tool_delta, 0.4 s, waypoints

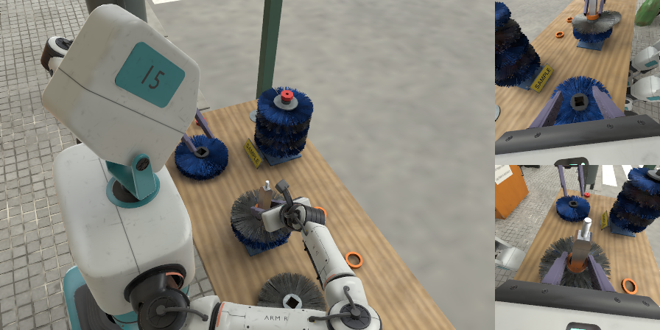R 99 945 686, -32 70 63, 89 0 45, 49. L -105 976 977, 56 71 -44, -62 0 -79, 75. Base. Camera 1078, 4 74 67, 100 -6 0

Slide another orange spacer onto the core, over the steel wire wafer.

R498500502499500500522 L500500500 B500500500
